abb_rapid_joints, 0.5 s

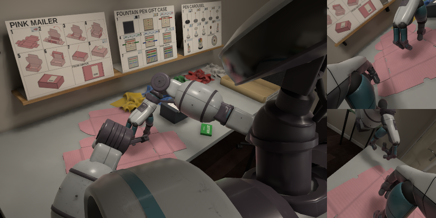R joints 77 30 -53 76 93 -84 -71, 752 -96 67, -1 4 -100, -25 97 4, 40, tips 22 27 152, 29 87 154, 6 89 154. L joints 44 20 -32 125 5 -104 42, 615 82 82, -3 1 -100, -99 -11 3, 28, tips 25 -25 133, 25 -92 135, 8 -54 93. Torso joints 476. Base. Camera -42 268 763, 73 -43 -52, -45 -89 10
T_ROB_R: MoveAbsJ [77.2,30.5,-52.6,76.4,93.3,-83.6,-70.8], vmax, fine, tool0;
T_ROB_R: g_MoveTo 40.4;
T_ROB_R: Set_thumb [22.0,27.2,152.4];
T_ROB_R: Set_index [29.4,87.1,153.7];
T_ROB_R: Set_middle [6.2,88.8,153.7];
T_ROB_L: MoveAbsJ [43.7,19.8,-31.9,124.6,5.3,-103.8,41.9], vmax, fine, tool0;
T_ROB_L: g_MoveTo 28.2;
T_ROB_L: Set_thumb [24.6,-24.7,132.7];
T_ROB_L: Set_index [24.6,-92.2,135.1];
T_ROB_L: Set_middle [8.5,-54.4,93.3];
Set_torso [476.5];
Set_base [0.0,0.0,0.0];

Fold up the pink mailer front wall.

T_ROB_R: MoveAbsJ [77.1,31.5,-49.4,70.6,95.0,-82.7,-73.2], vmax, fine, tool0;
T_ROB_R: g_MoveTo 45.2;
T_ROB_R: Set_thumb [20.9,25.1,153.6];
T_ROB_R: Set_index [29.4,90.8,154.5];
T_ROB_R: Set_middle [6.2,90.6,154.0];
T_ROB_L: MoveAbsJ [48.0,22.9,-25.3,115.0,18.4,-98.8,31.6], vmax, fine, tool0;
T_ROB_L: g_MoveTo 28.3;
T_ROB_L: Set_thumb [24.7,-24.6,132.7];
T_ROB_L: Set_index [25.0,-92.5,134.8];
T_ROB_L: Set_middle [8.5,-54.5,93.8];
